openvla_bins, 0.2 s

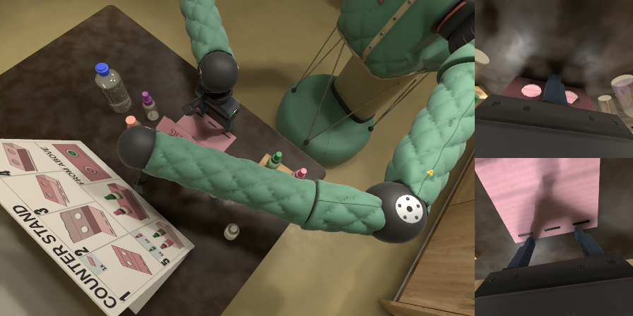R -61 -113 807, -10 36 93, -78 -61 16, 80. L -159 -3 747, 13 8 99, -77 -61 15, 0. Camera 731, 9 -35 -93

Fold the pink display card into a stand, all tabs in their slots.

127 130 133 128 128 128 185 129 127 128 127 127 128 0
